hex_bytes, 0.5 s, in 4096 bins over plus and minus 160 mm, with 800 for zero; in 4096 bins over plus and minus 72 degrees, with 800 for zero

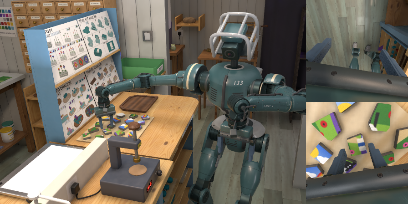R -312 829 1634, 0 100 0, -91 0 -42, 50. L 281 676 1045, 0 100 0, -82 0 57, 110. Base. Camera 886, -2 39 92, 100 5 0

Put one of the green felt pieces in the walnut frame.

7F37F08E08008008008A7800800800800800800000800800800
